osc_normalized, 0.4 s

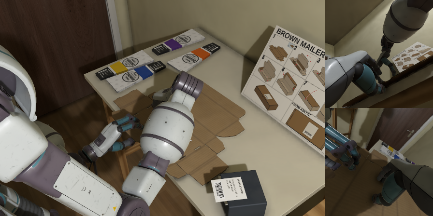R 578 -7 824, 0 0 -100, 9 100 0, 51, tips 22 22 153, 30 94 155, 6 93 154. L 450 -2 838, 91 0 -41, -41 -2 -91, 36, tips 21 -25 155, 30 -82 155, 6 -82 155. Base. Camera 26 -799 1762, 42 61 -67, 79 -61 -7

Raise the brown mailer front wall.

[0.000, 0.000, 0.000, 0.000, 0.000, 0.000, 0.14, -0.008, 0.001, 0.006, 0.000, 0.000, 0.000, 0.000, 0.000, 0.000, 0.125, -0.004, 0.098, -0.005, 0.251, -0.010, 0.65, 0.005, -0.041, -0.011, 0.000, 0.000, 0.000, 0.000, 0.000, 0.000, 0.000, 0.000, 0.000]
